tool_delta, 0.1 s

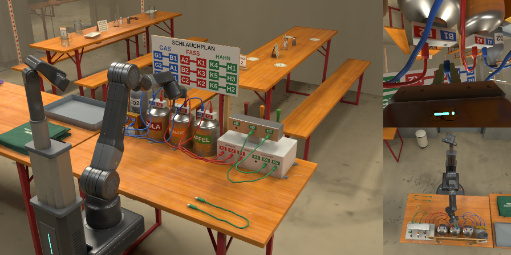R -82 810 2088, 5 43 90, -100 0 5, 14. Base. Camera 1099, 0 43 90, 100 1 0

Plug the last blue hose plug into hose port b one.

R500500500500500500486 B500500500
